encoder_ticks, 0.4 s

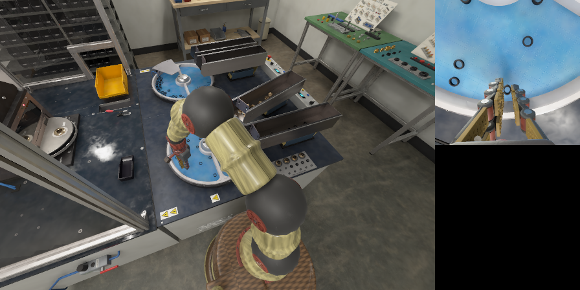R joints -20 19 39 89 0 33 80, 548 183 41, 0 -1 -100, -86 -50 0, 13. Torso joints 263. Base. Camera 48 171 902, 55 -20 -81, -33 -94 0
1826,2266,2487,3066,2042,2419,2955,13,263,0,0,2048

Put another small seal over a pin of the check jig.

1835,2234,2483,3089,2042,2434,2946,12,263,0,0,2048
